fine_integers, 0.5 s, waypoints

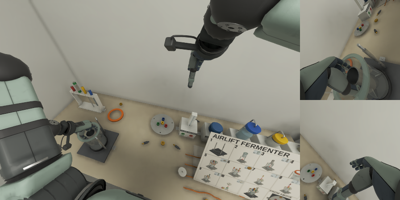R 457 -22 512, 0 0 -100, 100 0 0, 81, tips 13 -10 103, 18 89 104, 3 90 105, -11 90 102. L 305 420 148, 1 3 -100, -92 40 1, 37, tips 13 -5 105, 13 -73 106, 5 -36 62, -8 -34 55. Base. Camera 130 24 717, 66 19 -73, 28 -96 0
45690,-2249,51225,-22205,-22217,42,8060,1251,-1034,10329,1776,8897,10428,330,8961,10529,-1056,8988,10218,30509,41990,14792,-17152,26086,305,3667,1271,-540,10478,1316,-7286,10555,517,-3650,6218,-830,-3367,5529,0,0,0

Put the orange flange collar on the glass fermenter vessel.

45685,-2278,51230,-22206,-22216,20,8060,1251,-1032,10330,1776,8897,10428,329,8961,10529,-1056,8988,10219,32182,42148,26611,-17255,26000,319,3627,1216,-512,10482,1312,-7264,10555,518,-3651,6230,-830,-3395,5475,-15,9,0
